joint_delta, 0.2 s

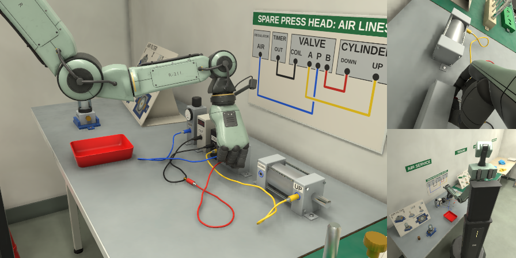R joints -30 24 74 -16 -97 86, 587 259 36, -18 32 -93, 50 -79 -36, 0, tips 16 45 127, 25 67 130, 8 54 75, -13 51 67. Torso joints 721. Base. Camera 742 -623 455, -26 90 -34, 96 28 0

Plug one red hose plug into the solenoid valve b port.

R503489519500493495501t505508496i502490495m500499501r500500500 B500500501
